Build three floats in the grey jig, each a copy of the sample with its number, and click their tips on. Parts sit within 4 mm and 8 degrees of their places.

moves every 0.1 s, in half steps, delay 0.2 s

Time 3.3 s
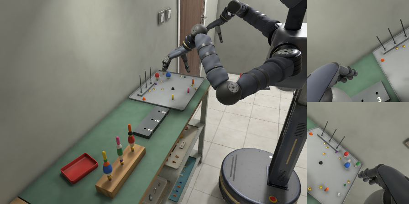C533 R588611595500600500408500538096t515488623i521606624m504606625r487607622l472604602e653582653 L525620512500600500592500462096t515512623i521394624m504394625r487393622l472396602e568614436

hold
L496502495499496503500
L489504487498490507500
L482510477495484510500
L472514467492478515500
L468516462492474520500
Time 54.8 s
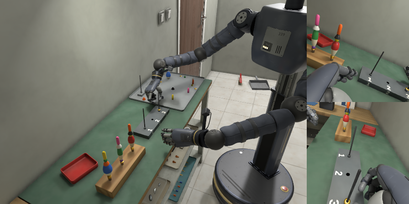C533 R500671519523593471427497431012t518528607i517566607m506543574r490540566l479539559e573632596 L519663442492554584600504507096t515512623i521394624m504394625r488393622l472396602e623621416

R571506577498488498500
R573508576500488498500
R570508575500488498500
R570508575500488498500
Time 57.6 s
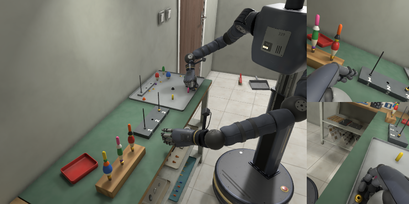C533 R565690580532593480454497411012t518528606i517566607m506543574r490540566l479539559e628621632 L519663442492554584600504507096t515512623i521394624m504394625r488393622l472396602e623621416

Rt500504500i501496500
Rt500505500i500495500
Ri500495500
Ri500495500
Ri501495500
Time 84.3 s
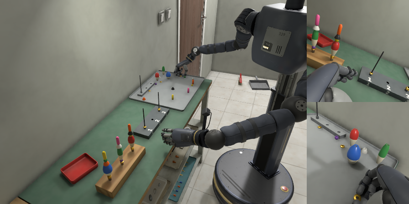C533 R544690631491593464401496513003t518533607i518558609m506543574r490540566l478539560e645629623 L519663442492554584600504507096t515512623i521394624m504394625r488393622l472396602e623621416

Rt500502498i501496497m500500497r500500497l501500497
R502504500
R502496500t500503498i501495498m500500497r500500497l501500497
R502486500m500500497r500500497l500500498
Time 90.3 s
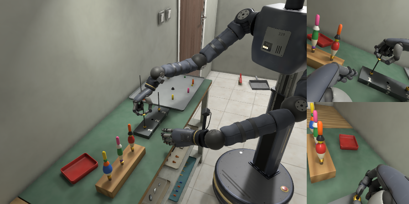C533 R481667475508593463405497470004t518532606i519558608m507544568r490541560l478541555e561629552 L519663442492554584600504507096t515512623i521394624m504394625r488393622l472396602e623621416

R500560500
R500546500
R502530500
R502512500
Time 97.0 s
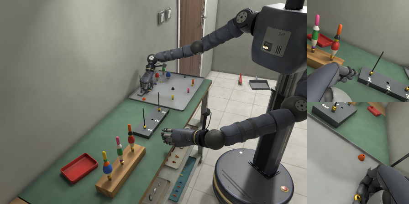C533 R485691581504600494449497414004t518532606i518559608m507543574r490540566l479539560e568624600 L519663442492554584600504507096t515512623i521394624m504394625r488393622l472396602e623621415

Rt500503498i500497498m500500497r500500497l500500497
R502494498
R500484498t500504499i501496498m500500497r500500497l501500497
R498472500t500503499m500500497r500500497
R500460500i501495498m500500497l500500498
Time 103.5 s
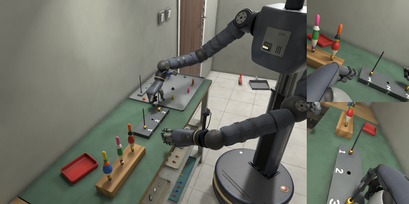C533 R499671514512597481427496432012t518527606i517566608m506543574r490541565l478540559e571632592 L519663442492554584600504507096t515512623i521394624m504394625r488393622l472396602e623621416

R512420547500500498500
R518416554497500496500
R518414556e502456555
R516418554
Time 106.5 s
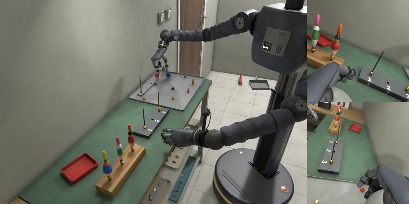C533 R509648574518595475426496432035t515513625i515581626m506544573r490540565l479539559e592613629 L519663442492554584600504507096t515512623i521394624m504394625r488393622l472396602e623621416

R513532597t500505499i500494499m500500499r500500499l500500499
R514532599499498496500t500502500i500499500m499500500r500501500l501500500
R514532599499498494500i500501500m500500501r500500501
R513532597497500496500m500500501r500500501
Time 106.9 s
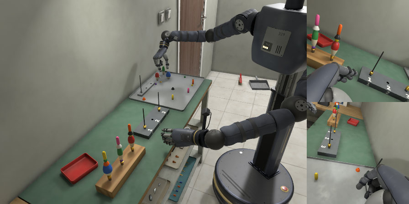C533 R512655596520594473426496432028t515516624i515575625m506544574r490540565l478539559e597615630 L519663442492554584600504507096t515512623i521394624m504394625r488393622l472396602e623621416

R513532597
R514540589499500496500
R516546576
R514548546500500498500
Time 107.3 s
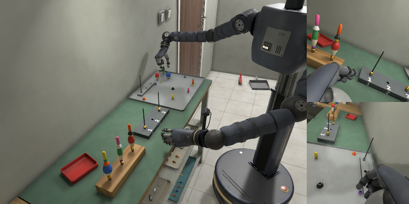C533 R515662618522593471426496433029t515516624i515577626m506543575r490540566l479539560e595614630 L519663442492554584600504507096t515512623i521394624m504394625r488393622l472396602e623621416

R511540516
R506524501
hold
hold
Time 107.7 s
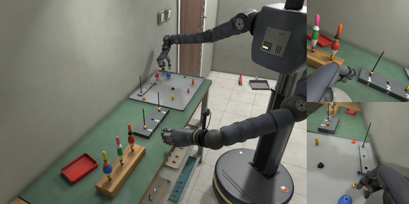C533 R518672627523593470426497433029t515516624i515578626m506543575r490540566l479539560e593616628 L519663442492554584600504507096t515512623i521394624m504394625r488393622l472396602e623621416

hold
R503512495
R504524491
R506528491
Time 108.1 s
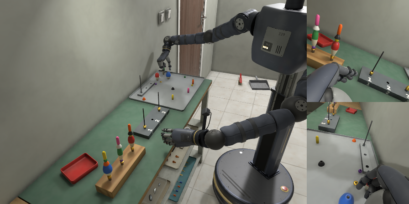C533 R518672626523593471426497433029t515516624i515578626m506543575r490540566l479539560e593616628 L519663442492554584600504507096t515512623i521394624m504394625r488393622l472396602e623621416

R508528490
R507524493
R503514495
R502506498
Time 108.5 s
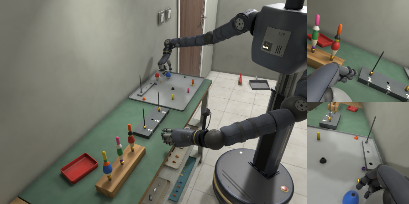C533 R520679624524593471426497433029t515516624i515578626m506543575r490540566l479539560e594619626 L519663442492554584600504507096t515512623i521394624m504394625r488393622l472396602e623621416

R502502498
hold
hold
Rt500505500i500496500
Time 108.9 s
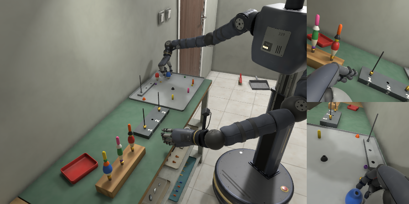C533 R520680624523593471426497433029t515516624i515578626m506543575r490540566l479539560e594620626 L519663442492554584600504507096t515512623i521394624m504394625r488393622l472396602e623621416

Ri500495500
Rt500505500i500495500
Rt500504500i500495500
Rt500504500i500495500
Rt500504500i500494500
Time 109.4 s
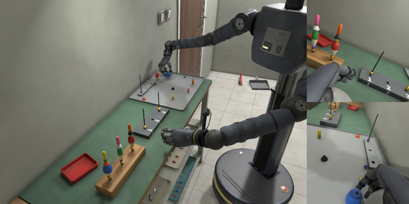C533 R520680624523593471426497433022t515521625i515573626m506543575r490540566l479539560e595620626 L519663442492554584600504507096t515512623i521394624m504394625r488393622l472396602e623621416

Rt500502499i500497499
Rt500506498i501493498m500500498r500500498l500500498
R500498500t500509498i501492498m500500497r500500497l500500497
R500488500m500500497r500500497
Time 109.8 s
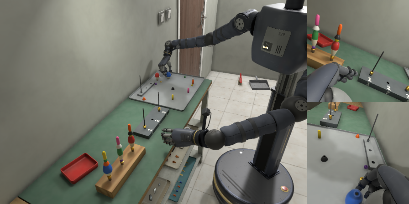C533 R520680624523593471426497433019t515523624i515570625m506544574r490540566l479539559e594620626 L519663442492554584600504507096t515512623i521394624m504394625r488393622l472396602e623621416

R500474500m500500497r500500497l501500497
R500468500m500500497r500500497
R499466496m500500497r500500497l501500498
R496458478t501508499m500500497r500500497l500500498
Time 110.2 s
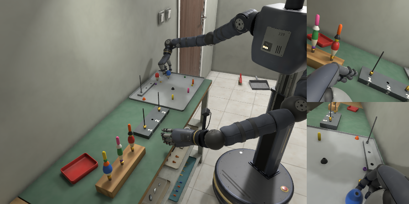C533 R520676624523593471426497433018t515523624i515570625m506544570r490540562l479539556e596619628 L519663442492554584600504507096t515512623i521394624m504394625r488393622l472396602e623621416

R488452457e513488514
R482456432i501492498m500500497r500501497l500500498
R477464409
R476468399m500500497l500501498
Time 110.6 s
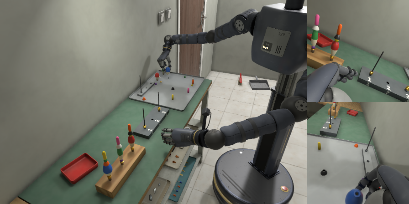C533 R518666615523593471426497432018t515523624i515570625m506544567r491540559l479539553e598617630 L519663442492554584600504507096t515512623i521394624m504394625r488393622l472396602e623621415

R474466399
R472466401m500501498r499501499l500501499
R474466401
R474466401
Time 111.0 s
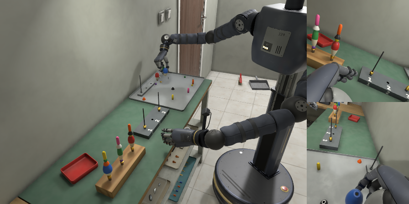C533 R512659592524593471426498432019t515523624i515569625m506544563r490541557l479540551e595617628 L519663442492554584600504507096t515512623i521394624m504394625r488393622l472396602e623621415

R472466401r500502499l500501500
R472466401
R474466401
R474466401
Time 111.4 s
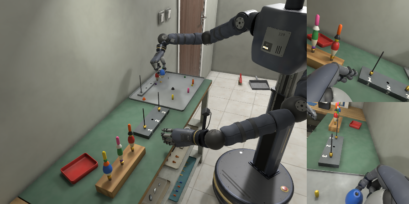C533 R506651570524593471426498432019t515523624i515569625m506545563r490543556l478541551e586617624 L519663442492554584600504507096t515512623i521394624m504394625r488393622l472396602e623621415

R474466399
R474466399
R474466401
R474468401500500500500
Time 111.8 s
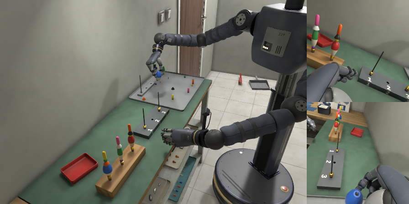C533 R500644548524593471426498432019t515523624i515569625m506545563r490543556l478542551e574618613 L519663442492554584600504507096t515512623i521394624m504394625r488393622l472396602e623621415

R476470401
R485478405
R497492415
R507506438
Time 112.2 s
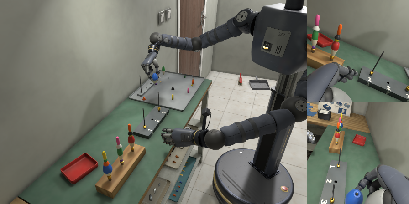C533 R495638526524593471427498432019t515523624i515569625m506545563r490543556l478542551e563619598 L519663442492554584600504507096t515512623i521394624m504394625r488393622l472396602e623621415

R516514463
R511512484
hold
hold
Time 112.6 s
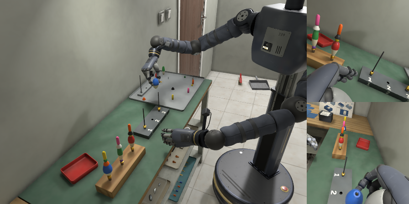C533 R497640516524593471426498432019t515523624i515569625m506545563r490543556l478542551e562622593 L519663442492554584600504507096t515512623i521394624m504394625r488393622l472396602e623621415

hold
R505500495
R510502490
R514506487
R512508488
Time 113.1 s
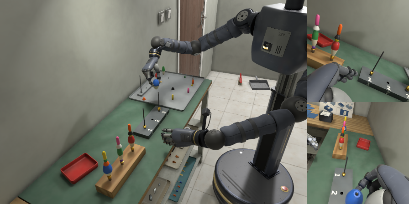C533 R498640515524593471426498432019t515523624i515569625m506545563r490543556l478542551e562622593 L519663442492554584600504507096t515512623i521394624m504394625r488393622l472396602e623621415

R508508490
R503510495
R502512498
R500512500
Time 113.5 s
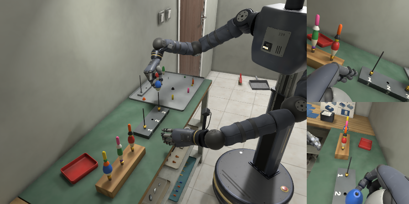C533 R500642513524593471426498432019t515523624i515569625m506545563r490543556l478542551e563623593 L519663442492554584600504507096t515512623i521394624m504394625r488393622l472396602e623621415

R500512500
R500514500
R500522500
R500532500
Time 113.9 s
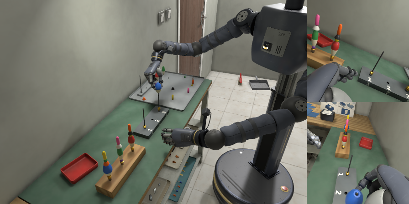C533 R500645513524593471426498432019t515523624i515569625m506545563r490543556l478542551e564624593 L519663442492554584600504507096t515512623i521394624m504394625r488393622l472396602e623621415

R500548500
R500562500
R500570500
R500570500
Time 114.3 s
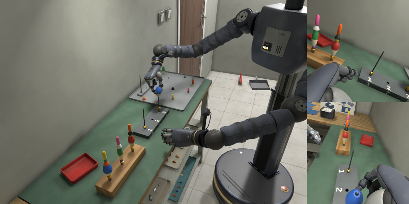C533 R500654513524593471426498432019t515523624i515569625m506545563r490543556l478542551e566628592 L519663442492554584600504507096t515512623i521394624m504394625r488393622l472396602e623621415

R500556500
R502536500
R502518500
R500506500
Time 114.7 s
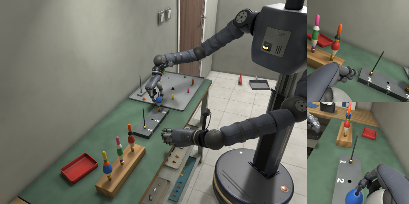C533 R500667513524593471426498432019t516523624i515569625m506545563r490543556l478542551e569632590 L519663442492554584600504507096t515512623i521394624m504394625r488393622l472396602e623621415

hold
hold
Rt501507498i500495499
Rt500502500i500498500
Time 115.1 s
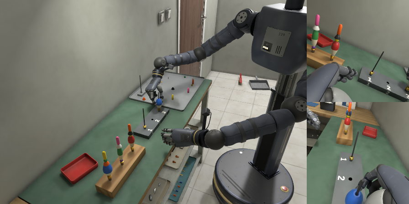C533 R500669513524593471426498432019t515523624i515569625m506545563r490543556l478542551e569632590 L519663442492554584600504507096t515512623i521394624m504394625r488393622l472396602e623621415

Rt500499500i500501500
Rt500498500i501502500
Rt500497500i500503500
Rt500496500i500504500
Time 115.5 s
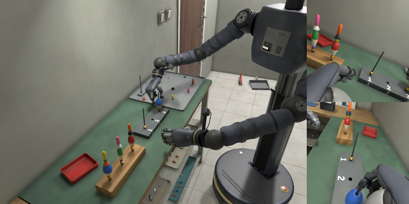C533 R500669513524593471426498432021t515521624i515571625m506545563r490543556l478542551e569632590 L519663442492554584600504507096t515512623i521394624m504394625r488393622l472396602e623621415

Rt500495500i500505500m500499505r500498504l500499501
Ri500504500m500498507r500499503l501498505
Rm500499507r500498506l500499504
Rm500500506r500500504l500499503
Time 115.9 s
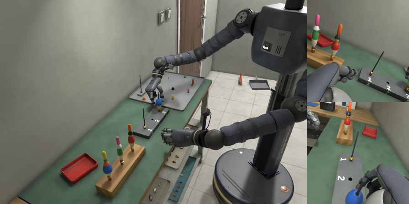C533 R500669513524593471426498432028t515517624i515577625m506543567r490542559l478540553e569632590 L519663442492554584600504507096t515512623i521394624m504394625r488393622l472396602e623621415

R500496502r500500504l500500502
R495480507m500501503r500500502
R490460512r500500502l501500502
R487446519m500500501r500500502
